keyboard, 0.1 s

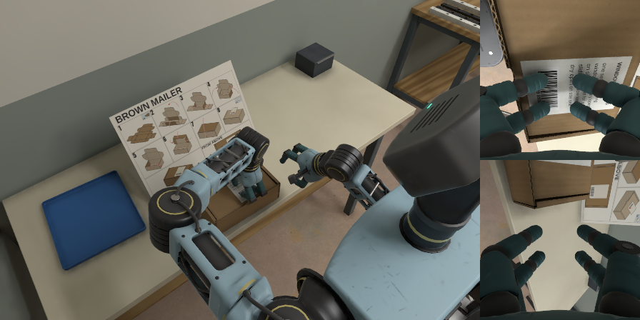R 135 788 657, -41 72 56, -42 -70 58, 39, tips 18 -28 131, 19 27 131, -19 28 131, -19 -28 131. L -4 848 626, -9 99 13, -57 -15 80, 23, tips 19 20 109, 19 -20 110, -19 -19 109, -19 19 109. Base. Camera 1720, -1 75 66, 100 2 0

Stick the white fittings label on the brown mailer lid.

L> a14 r6 s10 z8 index 0 1 -1 middle 0 0 -1
